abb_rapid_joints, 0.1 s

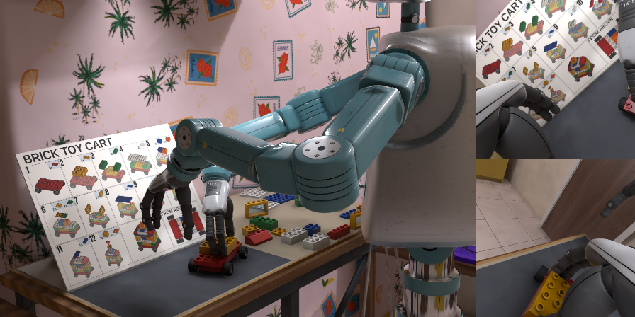R joints 71 -15 -83 47 95 -56 -41, 413 199 59, -17 2 -99, -8 100 3, 57, tips 18 11 124, 24 83 125, 7 82 125. L joints 20 71 -17 116 65 -60 11, 460 359 144, 0 1 -100, -94 34 0, 80, tips 16 1 124, 24 -95 126, 7 -95 125. Torso joints 319. Base. Camera -129 1506 585, 35 -91 -23, -93 -36 -2
T_ROB_R: MoveAbsJ [70.6,-14.6,-83.4,47.1,95.1,-56.5,-41.4], vmax, fine, tool0;
T_ROB_R: g_MoveTo 57.1;
T_ROB_R: Set_thumb [17.5,10.7,124.5];
T_ROB_R: Set_index [24.0,83.1,125.2];
T_ROB_R: Set_middle [7.2,82.4,124.6];
T_ROB_L: MoveAbsJ [20.1,70.5,-16.6,115.5,64.9,-59.8,11.2], vmax, fine, tool0;
T_ROB_L: g_MoveTo 80.3;
T_ROB_L: Set_thumb [15.6,0.6,124.5];
T_ROB_L: Set_index [24.3,-94.8,125.8];
T_ROB_L: Set_middle [7.0,-94.5,125.5];
Set_torso [318.7];
Set_base [0.0,0.0,0.0];

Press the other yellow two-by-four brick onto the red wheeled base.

T_ROB_R: MoveAbsJ [69.0,-15.8,-83.3,43.4,95.0,-56.1,-44.4], vmax, fine, tool0;
T_ROB_R: g_MoveTo 42.4;
T_ROB_R: Set_thumb [19.1,50.4,114.5];
T_ROB_R: Set_index [22.4,63.9,122.6];
T_ROB_R: Set_middle [6.1,62.4,120.0];
T_ROB_L: MoveAbsJ [20.5,70.2,-16.8,115.0,65.0,-59.9,10.7], vmax, fine, tool0;
T_ROB_L: Set_thumb [15.6,0.5,124.5];
T_ROB_L: Set_index [24.2,-95.4,125.8];
T_ROB_L: Set_middle [6.9,-95.2,125.4];
Set_base [-0.1,-0.1,0.0];
